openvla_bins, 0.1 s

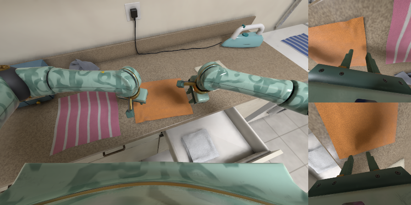R 176 -27 601, -6 28 96, -17 -95 27, 39. L -82 -7 571, 2 27 96, -98 -19 7, 39. Base. Head 0 58. Camera 1461, 0 -53 -85

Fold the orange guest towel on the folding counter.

128 127 129 125 127 127 90 127 127 129 125 124 114 90 128 128 128 128 128
